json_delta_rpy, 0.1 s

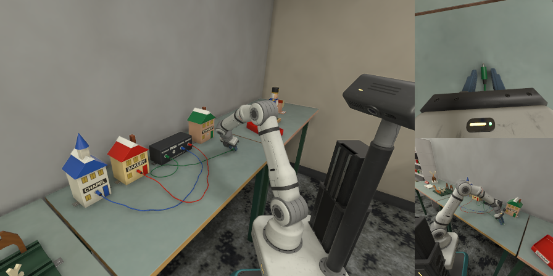R 198 -586 18, -39 -43 -81, -73 68 -1, 32. Base. Camera 421 657 673, -4 -90 -42, -100 3 2

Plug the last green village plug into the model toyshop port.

{"arm": {"position": {"x": -0.2, "y": 0.1, "z": -0.8}}}
